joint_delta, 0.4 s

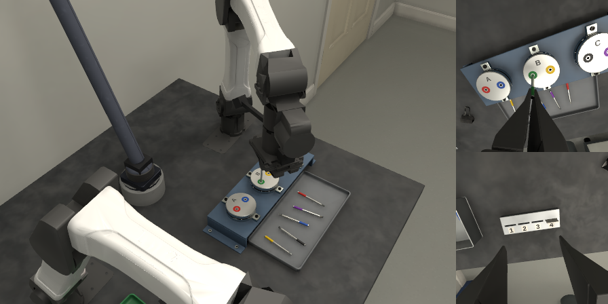R joints 0 28 71 84 89 0, 399 -294 118, -4 2 -100, 0 100 2, 75. L joints 42 5 101 73 90 8, 246 122 114, 1 -2 -100, 57 82 -1, 4. Camera 529 -473 780, -38 61 -69, 85 53 0

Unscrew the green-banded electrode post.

L434471533508501920498
